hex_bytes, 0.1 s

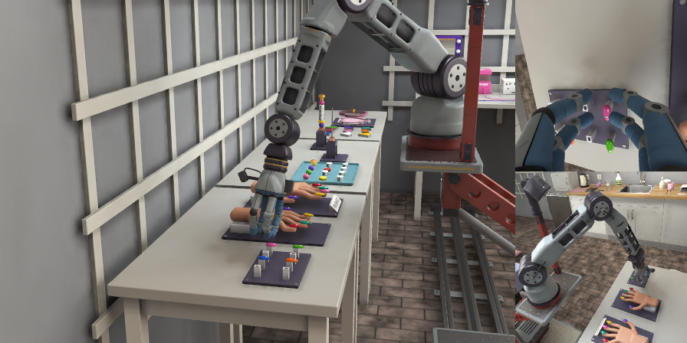R 5 536 1449, -20 94 -27, 28 32 90, 20, tips 18 -18 146, 18 18 147, -18 18 147, -18 -18 146. Camera 606, 0 26 97, 100 2 0

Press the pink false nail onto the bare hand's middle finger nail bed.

8067F57F67DA8CF7BED6C800800800800800800800800800800800800
